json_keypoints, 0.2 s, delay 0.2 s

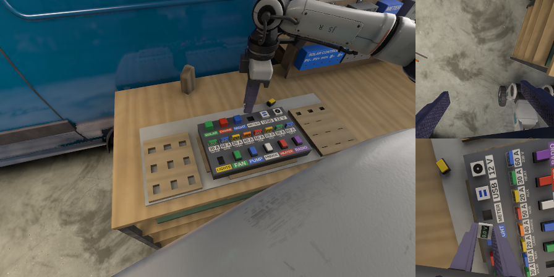R 453 -345 102, 0 0 -100, -85 53 0, 25. L 349 400 276, 0 0 -100, 20 -98 0, 128. Base. Head -28 53. Camera 135 -35 505, 53 -28 -80, -47 -88 0
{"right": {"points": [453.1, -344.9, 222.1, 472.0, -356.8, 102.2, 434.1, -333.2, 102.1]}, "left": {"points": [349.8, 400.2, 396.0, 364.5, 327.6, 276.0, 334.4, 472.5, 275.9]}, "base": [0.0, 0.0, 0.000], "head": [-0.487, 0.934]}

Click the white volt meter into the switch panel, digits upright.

{"right": {"points": [443.2, -355.7, 215.3, 452.7, -358.5, 95.3, 433.4, -353.2, 95.3]}, "left": {"points": [349.7, 400.2, 395.7, 364.4, 327.6, 275.8, 334.3, 472.5, 275.7]}, "head": [-0.488, 0.933]}
